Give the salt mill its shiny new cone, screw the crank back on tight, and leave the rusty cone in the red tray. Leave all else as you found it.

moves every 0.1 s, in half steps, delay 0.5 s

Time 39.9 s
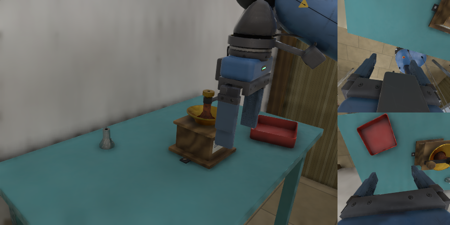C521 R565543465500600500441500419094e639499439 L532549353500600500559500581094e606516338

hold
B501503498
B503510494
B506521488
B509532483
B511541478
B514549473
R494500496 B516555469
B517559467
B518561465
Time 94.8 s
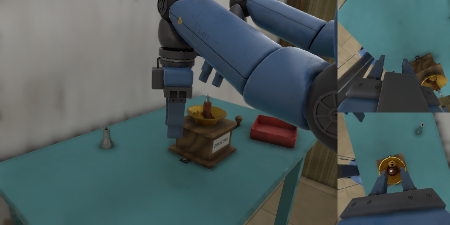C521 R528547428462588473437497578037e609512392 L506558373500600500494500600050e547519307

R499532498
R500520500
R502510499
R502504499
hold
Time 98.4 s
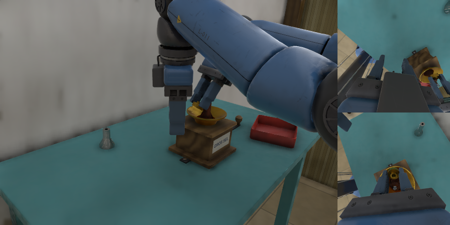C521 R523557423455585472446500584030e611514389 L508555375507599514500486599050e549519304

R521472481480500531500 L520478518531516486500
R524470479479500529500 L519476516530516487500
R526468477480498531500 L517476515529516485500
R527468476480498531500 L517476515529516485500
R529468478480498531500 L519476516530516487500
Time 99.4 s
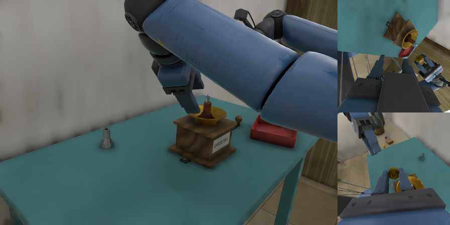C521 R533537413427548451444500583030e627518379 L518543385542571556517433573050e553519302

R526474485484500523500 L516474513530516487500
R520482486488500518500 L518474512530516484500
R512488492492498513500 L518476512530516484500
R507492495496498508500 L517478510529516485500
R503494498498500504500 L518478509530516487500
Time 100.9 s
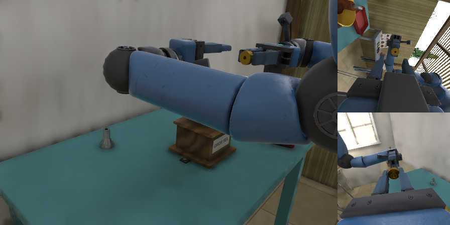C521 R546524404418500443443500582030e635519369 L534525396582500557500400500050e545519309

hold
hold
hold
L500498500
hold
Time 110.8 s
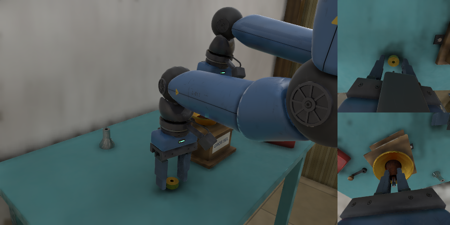C521 R530565428490598514419500442020e607514383 L507593381499600501582500557046e544519311

L423486575513500508500
L421498579513500508500
L419500577511500509500
L421502576511500509500
L421502576514500510500
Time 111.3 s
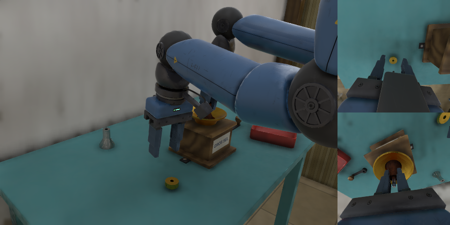C521 R530565427490598514419500442020e607514383 L497576391492599512582500557046e542519315

L423502575513500508500
L424502574511500509500
L436500563510500508500
L451500548508500504500
L468500531505500504500
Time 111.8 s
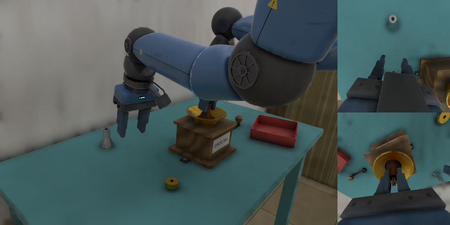C521 R530565428490598514419500442020e607514383 L475577412484596523582500557046e529514333

L481500518
L490500510501500502500
L495498506503500501500
hold
L500500500
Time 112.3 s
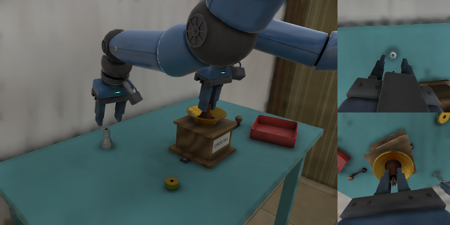C521 R530565428490598514419500442020e607514383 L460577427479593530582500557046e518505347

hold
hold
hold
R502488499 L500510500
R502472499 L502522499
R499454498 L502536499
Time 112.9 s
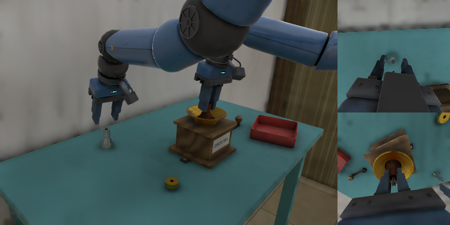C521 R530565428490598514419500442020e607514383 L458577429479593531582500557046e517504348

R497438499 L502542499
R500432500 L502536499
R501432502 L502524499501500502460
R508436504 L500514500501500502460
R520444508 L502508499500500500460
R545464523500500500500 L500502500500500500460
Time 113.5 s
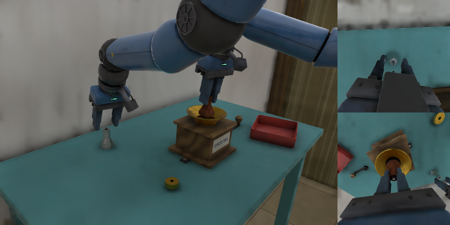C521 R530556427490598514419500442020e606513384 L458584429479593531582500557046e515502350

R569482537 L502500499500500500472
R587496545
R590504547
R590510547
R590514547
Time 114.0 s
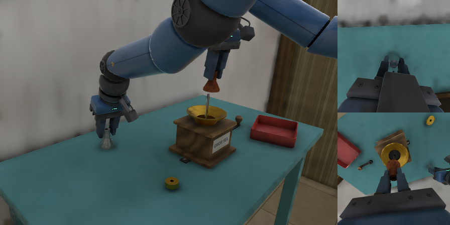C521 R534541430490598514419500442020e606513385 L458589429479593531582500557021e514501352

R589522545
R587530545
R584538544
R580546542
R575556538
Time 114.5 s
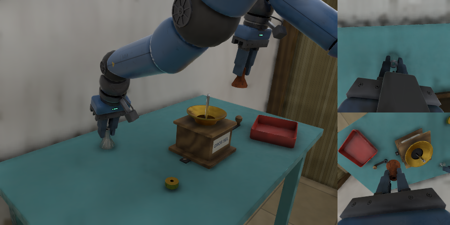C521 R559543443489598514419499442020e619516384 L459589429479593531582500557021e514501352

R568566536
R559574530
R549578525
R536570517
R522556511
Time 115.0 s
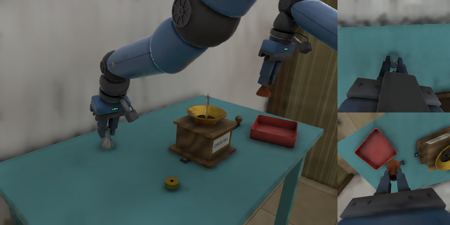C521 R581555455490599514419499442020e628518381 L459589429479593531582500557021e514501352

R512538507
R508522504
R506512501
R503506501
hold
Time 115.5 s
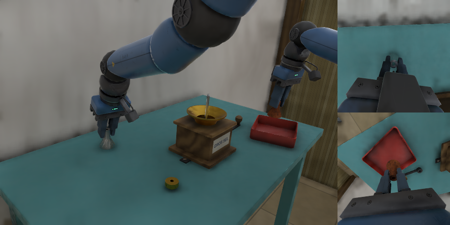C521 R593574461490599514419500442020e631518379 L459589429479593531582500557021e514501352

hold
hold
hold
R499498498
hold
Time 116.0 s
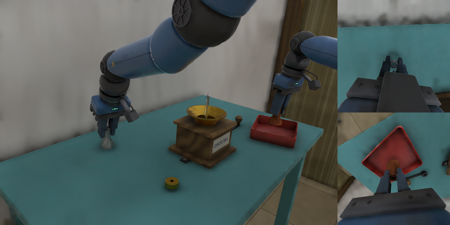C521 R595578462490599514419500442020e631518379 L459589429479593531582500557021e514501352

R499498498
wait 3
R500508500 L500488500
R500520500 L500474500
R500530500 L503448501
R502534499 L510424500
R502528499 L520408501
R502520499 L529404500500502500500
R502512499 L543408499
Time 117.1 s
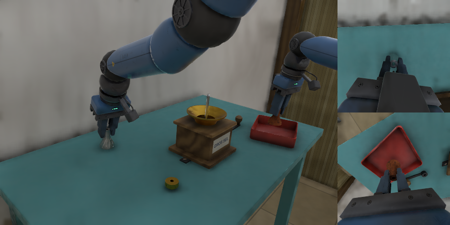C521 R594580462490599514419500442020e631518380 L459587429479593531582500557021e515502350

R502508499500500500520 L554414502500502500500
L566422501
R501500497 L576430501
L585442500500502500500
L592452500
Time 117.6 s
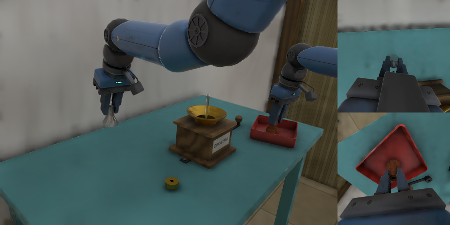C521 R594588462490599514419500442020e630518380 L463566429479593531583500557021e522508344

L596462502500502500500
R500498500500500500510 L598472501
R500494500500496500500 L600478502
R500490500500490500500 L602484500
R501480497499480498500 L602488500500502500500
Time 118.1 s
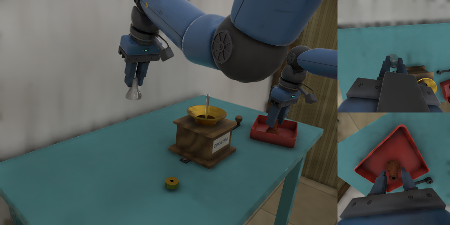C521 R594588462490599514419500442040e630518380 L483547429479593531583500555021e531512340

R499472498499472498500 L599494500
R494470499499468498500 L582498500
R489470498498466497500 L565504499
R479474497498464497500 L542508501
R468482500498462497500 L524510500
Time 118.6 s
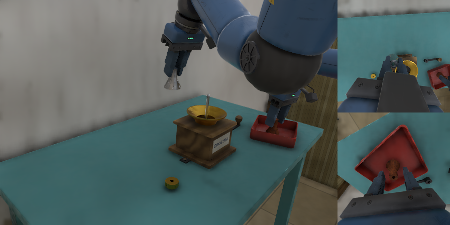C521 R594587462490599513422500437050e630518380 L510541429479593531584500555021e540514337

R471490500498464497500 L510510500
R477496499501464497500 L504506499
R478498500501464497500 L502502499500502500500
R477500499499464496500
R476500500501464497500
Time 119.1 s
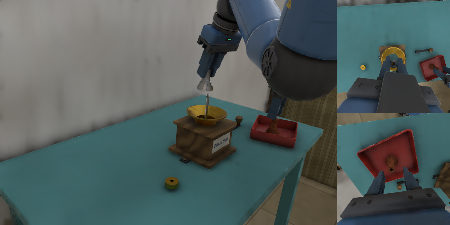C521 R591579461488599508446501416050e629518384 L528542429479593531584501554021e545515335

R474502498501464497500
R473502499502464496500
R468502500502464496500
R467504498501464497500
R466506499499464496500
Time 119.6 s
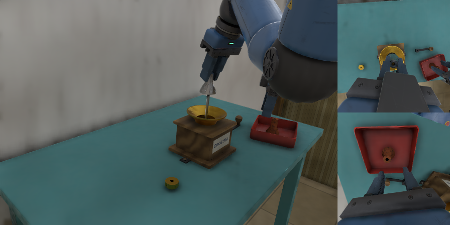C521 R584579461490599504478501402050e625517388 L529543429479593532584500554021e545515335

R466506499499464496500
R466506499501464497500
R466508499501464497500
R464506500502464496500
R464506500502464496500
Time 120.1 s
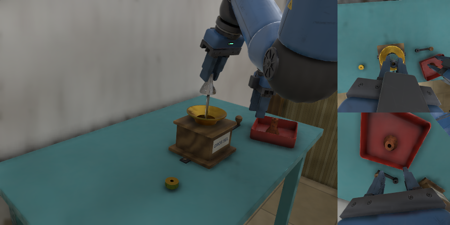C521 R576580461493600502513502401050e621515392 L529543429479593532584500554021e545515335

R464506500501464497500
R466506499501464497500
R467506501501466497500
R472504502501472497500
R480502499501478497500
